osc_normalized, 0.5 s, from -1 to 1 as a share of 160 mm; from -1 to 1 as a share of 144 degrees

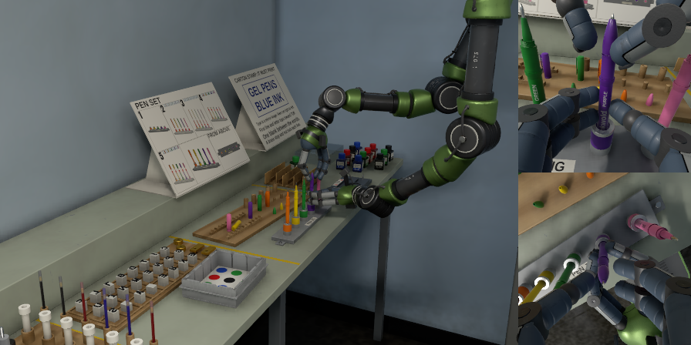R 530 83 990, -1 -2 -100, -46 -89 2, 17, tips 0 -18 146, 12 17 147, -12 16 146. L 529 79 924, 98 -1 -17, -1 -100 0, 7, tips 0 12 146, 12 -12 146, -12 -12 147. Base. Camera -95 1711 1545, 42 -85 -30, -90 -44 0

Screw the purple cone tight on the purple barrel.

[-0.001, -0.036, -0.002, -0.019, -0.003, 0.417, 0.73, 0.000, 0.000, 0.000, 0.000, 0.000, 0.000, 0.000, 0.000, 0.000, 0.000, 0.000, 0.000, 0.000, 0.000, 0.000, 1.00, 0.000, 0.000, 0.000, 0.000, 0.000, 0.000, 0.000, 0.000, 0.000, 0.000, 0.000, 0.000]
